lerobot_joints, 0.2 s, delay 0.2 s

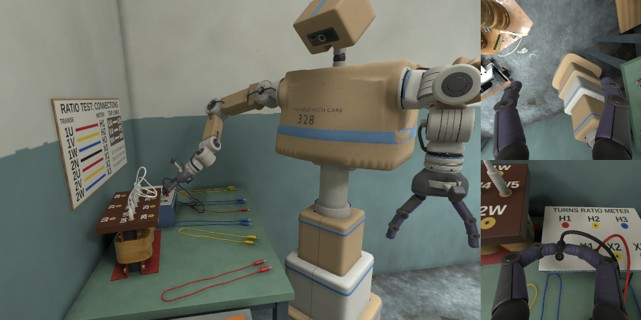R joints 18 81 -70 111 16 -58 -166, 366 -580 147, 61 -50 -61, -63 -77 1, 7, tips 0 -12 130, 0 11 131. L joints 120 56 -128 141 -69 0 -72, 251 330 236, 0 0 -100, 47 -88 0, 126, tips 0 75 146, 0 -74 147. Torso joints 585. Base. Camera 880 400 531, -69 -69 -23, -70 71 -3
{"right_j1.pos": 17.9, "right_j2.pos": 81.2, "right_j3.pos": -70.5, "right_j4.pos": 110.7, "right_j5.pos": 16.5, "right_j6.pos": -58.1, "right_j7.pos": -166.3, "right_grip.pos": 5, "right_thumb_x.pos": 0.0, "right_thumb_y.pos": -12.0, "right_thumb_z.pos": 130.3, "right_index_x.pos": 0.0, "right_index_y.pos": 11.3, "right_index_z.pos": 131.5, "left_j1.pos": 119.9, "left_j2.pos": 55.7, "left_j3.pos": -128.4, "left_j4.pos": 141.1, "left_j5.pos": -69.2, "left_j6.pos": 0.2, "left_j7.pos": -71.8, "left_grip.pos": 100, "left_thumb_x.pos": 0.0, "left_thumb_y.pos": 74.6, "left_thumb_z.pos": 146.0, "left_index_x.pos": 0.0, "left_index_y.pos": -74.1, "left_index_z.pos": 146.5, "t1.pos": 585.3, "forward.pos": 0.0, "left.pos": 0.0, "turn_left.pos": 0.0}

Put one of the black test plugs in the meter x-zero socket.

{"right_j1.pos": 17.6, "right_j2.pos": 78.4, "right_j3.pos": -74.3, "right_j4.pos": 109.4, "right_j5.pos": 27.0, "right_j6.pos": -59.1, "right_j7.pos": -173.9, "right_grip.pos": 0, "right_thumb_x.pos": 0.0, "right_thumb_y.pos": -2.9, "right_thumb_z.pos": 124.4, "right_index_x.pos": 0.0, "right_index_y.pos": -3.7, "right_index_z.pos": 122.4, "left_j1.pos": 119.9, "left_j2.pos": 55.7, "left_j3.pos": -128.4, "left_j4.pos": 141.1, "left_j5.pos": -69.2, "left_j6.pos": 0.2, "left_j7.pos": -71.9, "left_grip.pos": 100, "left_thumb_x.pos": 0.0, "left_thumb_y.pos": 74.6, "left_thumb_z.pos": 146.0, "left_index_x.pos": 0.0, "left_index_y.pos": -74.1, "left_index_z.pos": 146.5, "t1.pos": 585.3, "forward.pos": 0.1, "left.pos": -0.1, "turn_left.pos": 0.0}
